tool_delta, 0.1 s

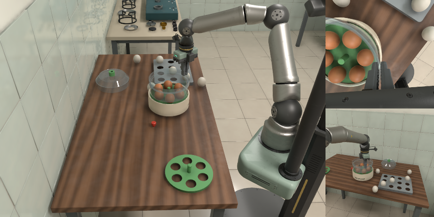R 107 714 1251, 0 100 1, 80 -1 60, 4. Base. Camera 872, 0 60 80, 100 0 0

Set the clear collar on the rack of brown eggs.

R500500510501500500501 B500500500
